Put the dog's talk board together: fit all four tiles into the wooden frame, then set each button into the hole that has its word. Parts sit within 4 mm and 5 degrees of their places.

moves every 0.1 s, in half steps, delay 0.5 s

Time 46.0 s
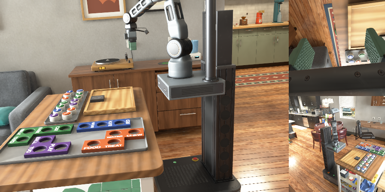C517 R477555706500600500515500401094e536473654

hold
R500504500
R500518500e500518500
R500534500e500536500
R500548500e498546501
R500552500e497544504
R500550500e498542501
R500542500e500542500
R500538500e502542499
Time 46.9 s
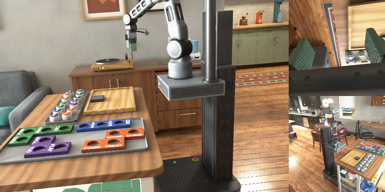C517 R477558706500600500515500401094e536474654

R500538500e502542499
R500530500e503540496
R500516500e503526496
hold
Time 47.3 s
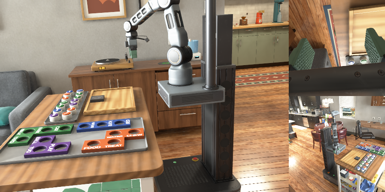C517 R477569706500600500515500401094e536484654

hold
hold
hold
R500500500
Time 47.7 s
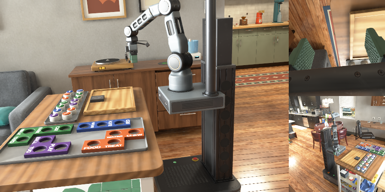C517 R477576706500600500515500401094e536493654

B499500497
B498500492
B497500484
B496500477
B495500470
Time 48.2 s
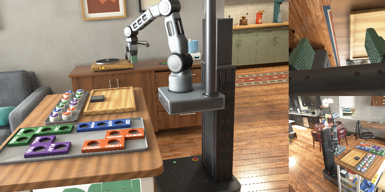C517 R477576706500600500515500401094e536494654

B493500463
R501500502 B492500457
B491500451
B490501446
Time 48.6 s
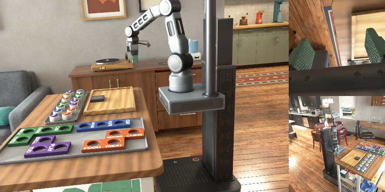C517 R479576708500600500513500401094e537494655

B488501441
B488501436
B487501432
B486501427
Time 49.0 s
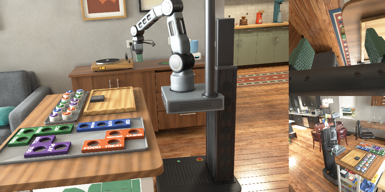C517 R489576717500600500502500400094e541494658

B485501424
R502500499 B485501422
B485501419
B484501416
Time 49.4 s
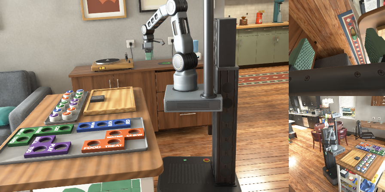C517 R507576729500600500485500401094e548494661

B484502414
B484502415
B484502417
B484502417
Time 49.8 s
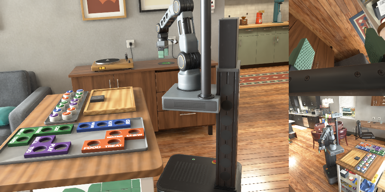C517 R534576740500600500463500407094e558494664

B484502417
B484502419
B485501422
B486501424
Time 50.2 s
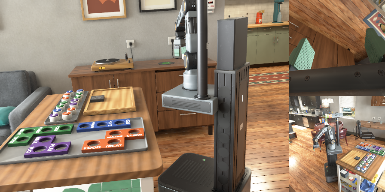C517 R565576744500600501440500420094e570494665

B486501427
B487501430
R500500500 B487501435
B489501441
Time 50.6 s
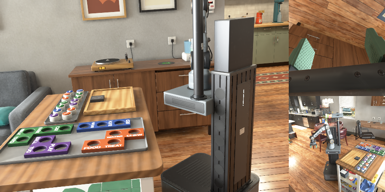C517 R596576740500600501422500437094e581494663

B490501446
B491501451
B492501456
B493501463
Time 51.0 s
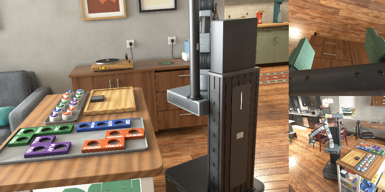C517 R623576730500600501410500456094e590494658

R498500501 B494501469
R498500501 B495501476
B497501484
R499500503 B498501490
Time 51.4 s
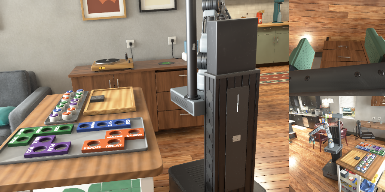C517 R640576720500600500404500472094e597494654

B499501496
B494501504
B486501512
B476500522
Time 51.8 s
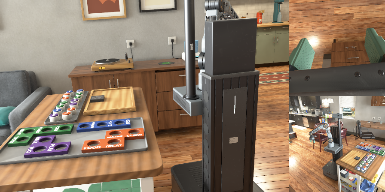C517 R650576712500600500402500481094e600494651

B467499533
R497500499 B458499540
B452498543
B445497550
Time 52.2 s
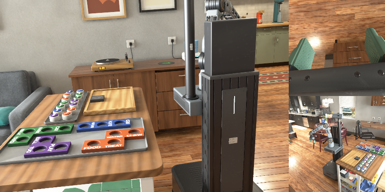C517 R651576710500600500402500483094e601494649

B439496555
B436496555
R501500502 B432496556
B430495557
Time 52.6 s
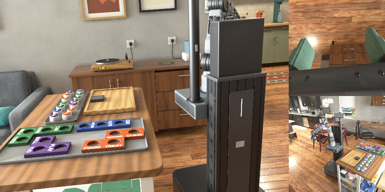C517 R648576701500600500403500476094e601494637

B429495558
B431495555
B433496551
B437496548
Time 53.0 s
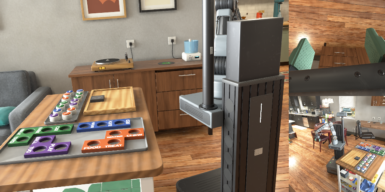C517 R642576683500600500407500462094e605494613

B442496544
B448497539
B454497533
B461498528
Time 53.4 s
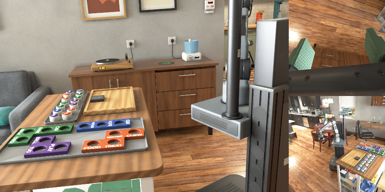C517 R638576661500600501415501447094e614494586

B470498521
R501500502 B478498514
B488499508
B497499503
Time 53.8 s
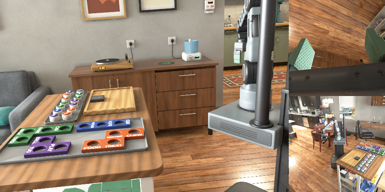C517 R639576642500600501424501435094e626494564

B505499508
B513499520
B520499535
B526500548
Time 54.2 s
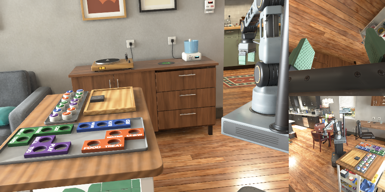C517 R641576632500600501429501430094e633494553

B532501558
R497500499 B538502566
B543502572
B548503578
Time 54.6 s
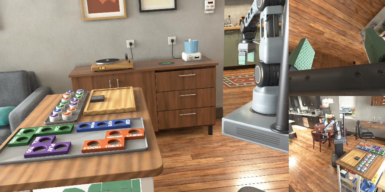C517 R639576633500600501430500429094e632494554

R498500501 B551504584
B553505588
B553505586
B554505585
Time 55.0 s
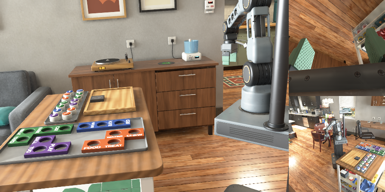C517 R614576640500600501440500420094e619494561

B555506584
B553505580
B549505572
B545504566
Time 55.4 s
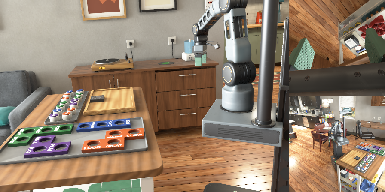C517 R572576644500600500460500408094e595494568

B540504560
R502500499 B535503549
B529503539
B523502530
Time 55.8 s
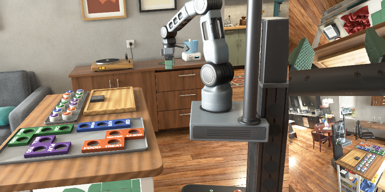C517 R527576638500600500484500401094e568494570

B515502520
B508502510
R502500504
hold
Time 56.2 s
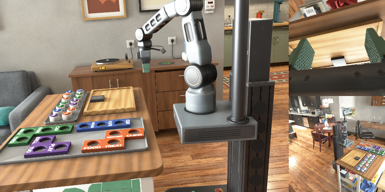C517 R496576626500600500503500400094e548494567

hold
R499500498
hold
hold
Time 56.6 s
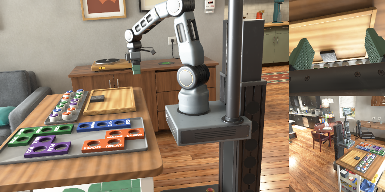C517 R484576620500600500509501400094e540494565

hold
hold
B499500500
B490500500
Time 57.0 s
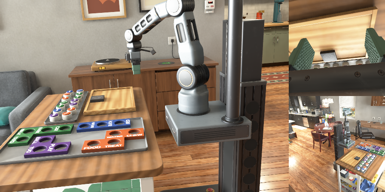C517 R484576620500600500509500400094e540494565

B475500500
B463500504
B463499510
B473499510
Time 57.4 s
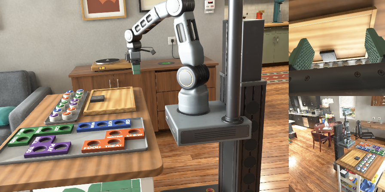C517 R484576620500600500509500400094e540494565

B487499508
hold
hold
hold
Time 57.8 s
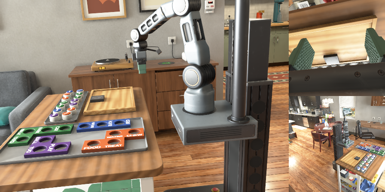C517 R495576622500600500508500400094e550494566

hold
hold
hold
hold
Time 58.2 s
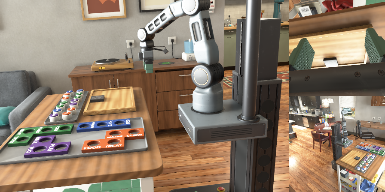C517 R500576621499600500510500400094e557494566

hold
B500500500
B505500500
B518500500
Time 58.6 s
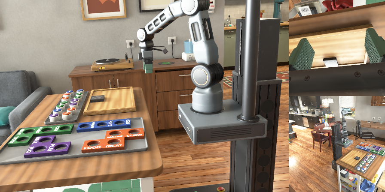C517 R500576621500600500510500400094e557494566

B533500500
B540500499
B535500498
B522500498
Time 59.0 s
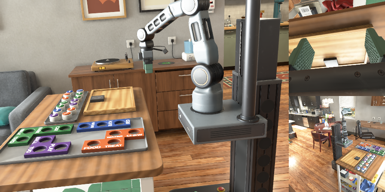C517 R501576621500600500509500400094e557494566

hold
hold
hold
hold
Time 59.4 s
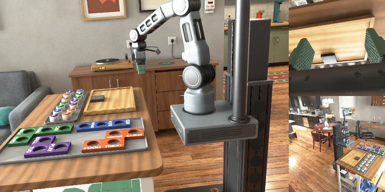C517 R488576620500600500510500400094e545494565

hold
hold
R496504482500506500500 B500500500
R490510460500514500472
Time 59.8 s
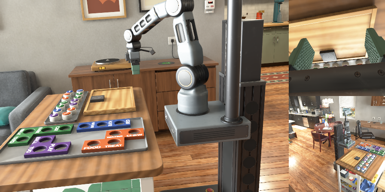C517 R484576620500600500509500400094e540494564

R484520428500526500500
R477528403500536500500
R473532385500542500500
R472532378500544500500
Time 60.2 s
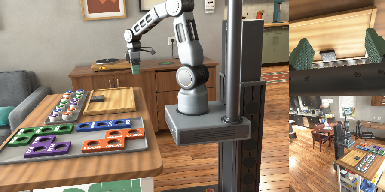C517 R483576620500600500509500400094e540494564

R474534378498546501500
R472534378498546501500
R471534377497546499500
R471534377497544499500
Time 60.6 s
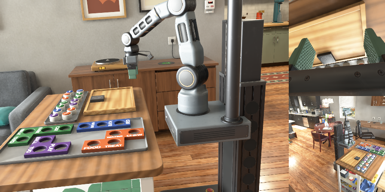C517 R480580605500600501491501400086e542493560

R470534375498546501500
R471534377498546501500
R471532377498544501500
R469532377498544501500
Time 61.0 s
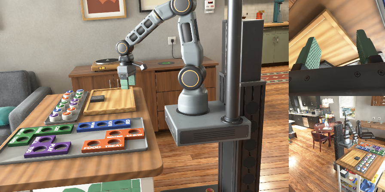C517 R474588579500600501458501409066e543493556

R470534375498546501500
R469534376498546501500
R469534376498546501500
R469534377498546501500
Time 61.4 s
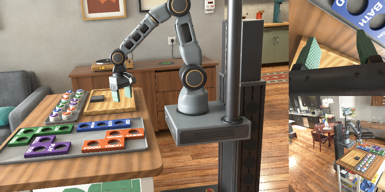C517 R467595552500600500430500428066e535494554

R469532377498544501500
R472526387498540501500
R481522416498530501500
R488516446500520500500
